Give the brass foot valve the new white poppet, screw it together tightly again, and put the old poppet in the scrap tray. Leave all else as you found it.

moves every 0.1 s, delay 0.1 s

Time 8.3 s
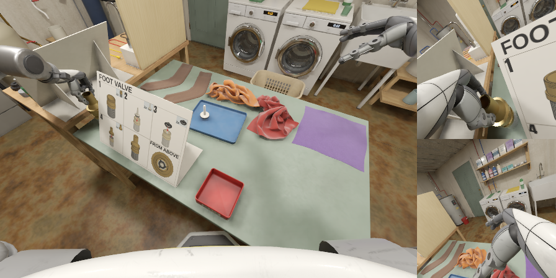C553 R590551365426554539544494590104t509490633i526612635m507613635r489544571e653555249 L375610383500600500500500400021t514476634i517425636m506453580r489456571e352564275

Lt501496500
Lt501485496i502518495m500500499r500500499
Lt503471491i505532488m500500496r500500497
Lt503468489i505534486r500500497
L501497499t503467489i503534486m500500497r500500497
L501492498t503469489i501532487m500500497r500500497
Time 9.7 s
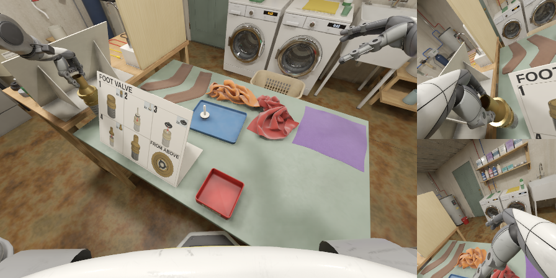C553 R590551365426554539544494590104t509490633i526612635m507613635r489544571e654555249 L377590387500600500500500400016t515473634i516428635m507453569r489455561e354556280

R501500499 L526489545t506457480e529489545
L531491544t505457480e531483543
L535490539t505457480i509544477e533484541
L543491526501501501500t505458481e530492533
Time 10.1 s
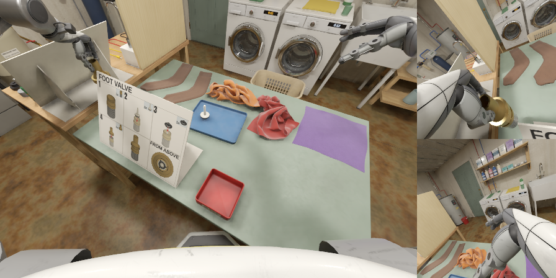C554 R590551364426554539544494590104t509490633i526612635m507613635r489544571e654555248 L388586405501600499500499400016t515472634i516427635m507452568r489454560e365552298

L549493512502504501500t505458481e522499522
L552494495502507500500t505458481e512500512
L551495481501510500500t505458481
L549495473500511500500t505458481
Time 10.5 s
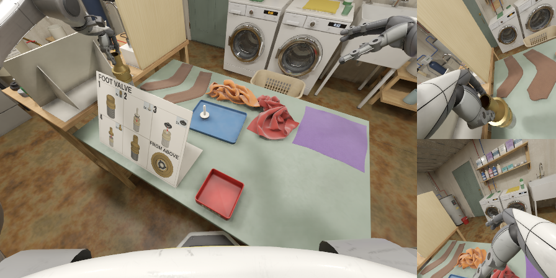C554 R590551364426554539544495590104t509490633i526612635m507613635r489544571e653555248 L410584411500600500492500400016t515471634i516427635m507452568r489454560e373550307

L547495470500511499500t505458481
L547496470500511499500t505458481
L547497469499511500500t505458481
L547497470499511500500t504458481
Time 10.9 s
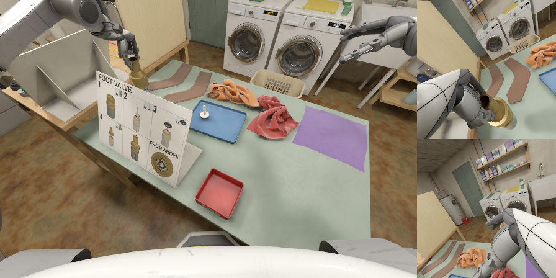C553 R590551364426554539544494590104t509490633i526612635m507613635r489544571e653555248 L428584401500600501478501402016t515471634i516427635m507452568r489454560e373550307

R500500497 L547496469499510499500t504458481
R497507490501500501500 L547496469499510499500t504458481
R493515483501501502500 L547496469500511499500t504458481
R491520480501501502500 L547496469500511499500t504458481
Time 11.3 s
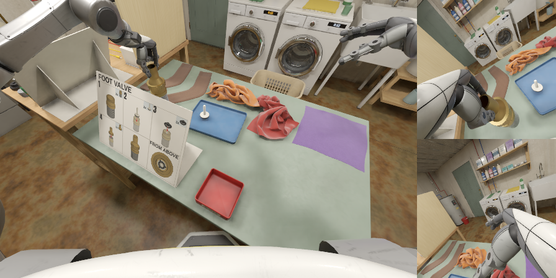C553 R589552363426554540544494590104t509490633i526612635m507613635r489544571e653557247 L449584388500600500464500407016t515471634i516427635m507452568r489454560e375551309

R491522478501501502500 L546495470500511500500t504458481
R490525476500501503500 L546496470499511500500t504458481
R489527475501501503500 L547497470499510499500t504458481
R488528474501501503500 L547496469500510499500t504458481e523508516
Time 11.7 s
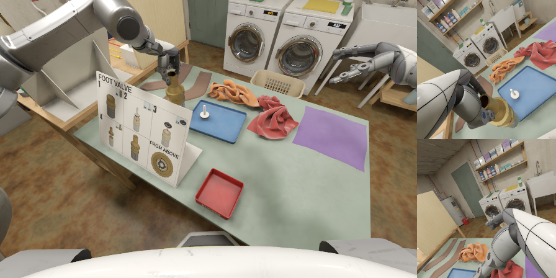C553 R586562355424550542546495589104t509490633i526612635m507613635r489544571e653565238 L469584376500600500449500414016t515471634i516427635m507452568r489454560e381551314

R488527473501501503500 L546496469500511500500t504458481e526506517
R487527473500501503500 L544497469500511500500t504458481e526503516
R487528474500501503500 L545497468500510500500t504458481e527502516
R488528474501501502500 L545496467500510499500t504458481e531501516
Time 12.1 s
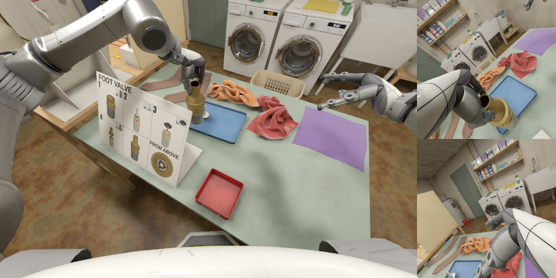C553 R581575344423546544548496588104t509490633i526612635m507613635r489544571e650577227 L489585363500600500436500423016t515472634i516427635m507452568r489454560e391554321

R488529473501501503500 L544498467499511500500t504458481e533501516
R488528474501501503500 L542499467499510500500t503458481e532502514
R488527474500501503500 L542498466500510499500t503458481e536501513
R487527474500501502500 L542498465500511499500t503458481e535500512
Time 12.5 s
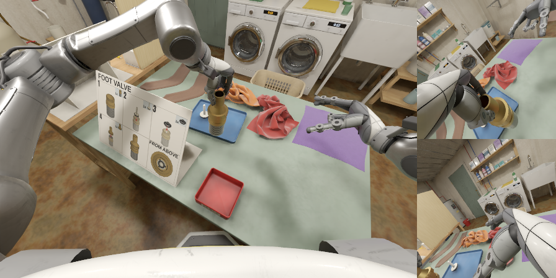C553 R575589332422541547550496586104t509490633i526612635m507613635r489544571e641592211 L511586348500600500424500435016t515471634i516427635m507452568r489454560e409554329

R488529474501501503500 L542500464500511500500t503458481
R488528474501501503500 L543498465500510500500t503458481
R488529473501501503500 L542500465500510499500t503458481
R488528474501501503500 L541502466500511499500t503458481
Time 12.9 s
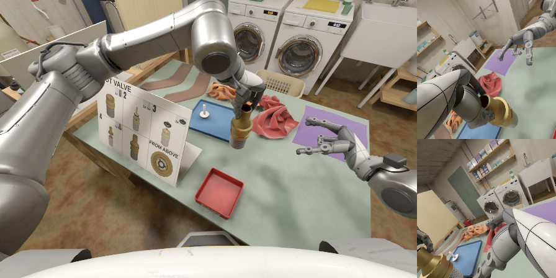C553 R571599323421538549552498585104t509490633i526612635m507613635r489544571e634597200 L527586335499600500416499446016t515471634i516427635m507452568r489454560e422553333

R488528475500501503500 L538506468500511499500t503458481
R488528477500501503500 L530512474500510499500t503458481
R489527479501501502500 L521518481500509499500t503458481e521518498
R491524485501501502500 L512523488500508499500t503458481i509545476
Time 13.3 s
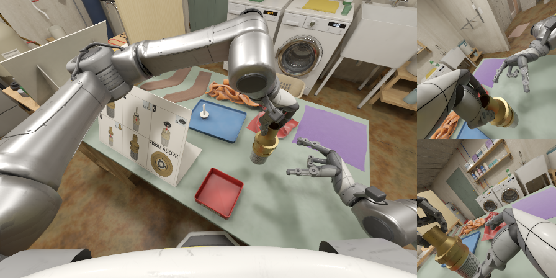C553 R566611313421534551554499584104t509490633i526612635m507613635r489544571e625598187 L544590322500600500408500460016t515471634i516427635m507452568r489454560e438554334

R493522491 L506525493500507499500t503458481
R495519496500500501500 L502524497500506500500t502458481
R496515499 L500519499500504500500t502458481
R498509499 L499509499500502499500t502458481
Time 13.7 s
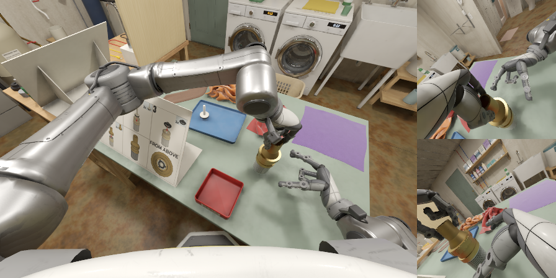C553 R563622309421531552555499583104t509490633i526612635m507613635r489544571e623598183 L548603319500600500405500470016t515472634i516427635m507452568r489454560e441564333

Lt502458481
Lt502458481
Lt502458481
Lt502458481
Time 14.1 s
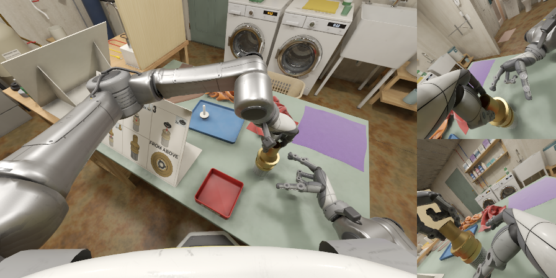C553 R563624309421531552555500584104t509490633i526612635m507613635r489544571e623598184 L548606319500600500404500472016t515472634i516427635m507452568r489454560e440566333

Lt502458481
R499498499 Lt502458481
R498498499 L498496498t502458481
Lt502458481
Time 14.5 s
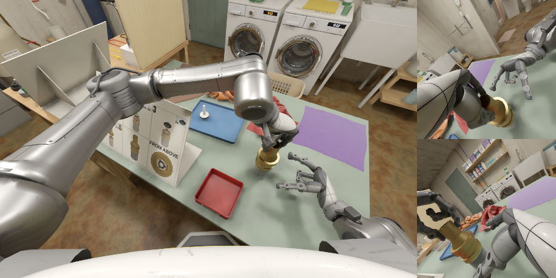C553 R563624309421531552555500584104t509490633i526612635m507613635r489544571e623598184 L548606319500600500404500472016t515472634i516427635m507452568r489454560e440566332

Lt502458481
Lt502458481
Lt501458481
Lt501458480e502492501
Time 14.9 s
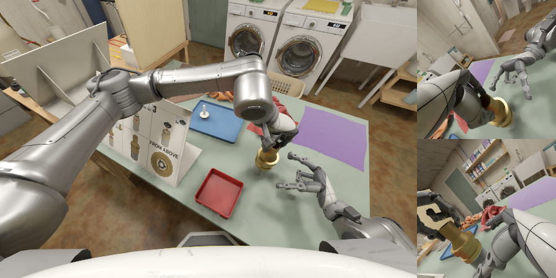C553 R563624309421531552555500584104t509490633i526612635m507613635r489544571e623598184 L548606319500600500404500472016t515472634i516427635m507452568r489454560e440566332

Lt501458480e500476504
Lt501458481e499463506
Lt501458481e500460505
Lt501459481e501466503
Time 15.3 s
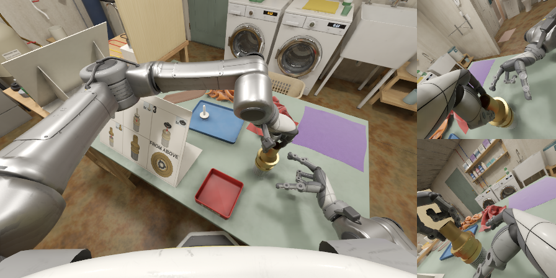C553 R563624309421531552555500584104t509490633i526612635m507613635r489544571e623598183 L548606319500600500404500472016t515471634i516427635m507452568r489454560e440553334

R499498498 Lt501458481
Lt501458481
Lt501458481
Lt501458481
